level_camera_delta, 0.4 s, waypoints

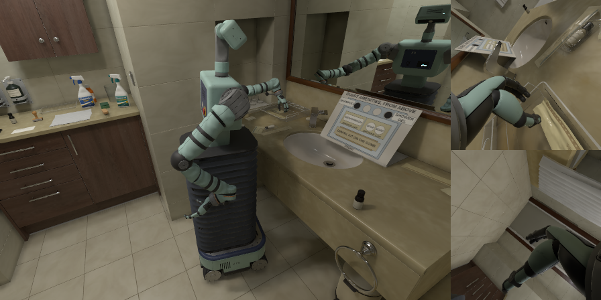R -211 794 819, -82 34 46, -42 18 -89, 81, tips 13 -10 103, 18 89 104, 3 90 105. L 389 618 1619, 5 100 3, -55 0 84, 38, tips 13 -14 105, 18 -65 105, 3 -64 105. Base. Camera 1028, -3 50 87, 100 6 0

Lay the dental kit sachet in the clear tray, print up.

R499500500500500500500t500500500i500500500m500500500 L460480570520507457499t500500500i500500500 B500500500
